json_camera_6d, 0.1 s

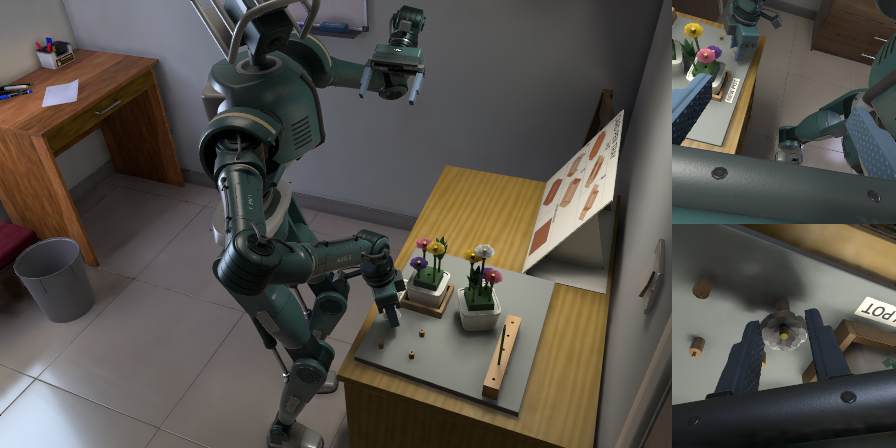R 123 200 1299, 26 74 62, -13 -61 78, 35. L 118 -298 1361, -29 92 -27, -93 -20 32, 110. Base. Camera 1026, -6 -78 -62
{"right": {"position": [0.123, 0.200, 1.299], "rotation": [-0.956, 0.288, 0.060, -0.135, -0.609, 0.782], "gripper": 0.035}, "left": {"position": [0.118, -0.298, 1.361], "rotation": [-0.241, -0.338, -0.910, -0.927, -0.198, 0.319], "gripper": 0.110}, "base": [0.000, 0.000, 0.000]}

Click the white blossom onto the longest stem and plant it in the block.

{"right": {"position": [0.123, 0.198, 1.297], "rotation": [-0.955, 0.289, 0.061, -0.134, -0.609, 0.781], "gripper": 0.032}, "left": {"position": [0.118, -0.298, 1.361], "rotation": [-0.241, -0.338, -0.910, -0.927, -0.198, 0.319], "gripper": 0.110}, "base": [0.000, 0.000, 0.000]}
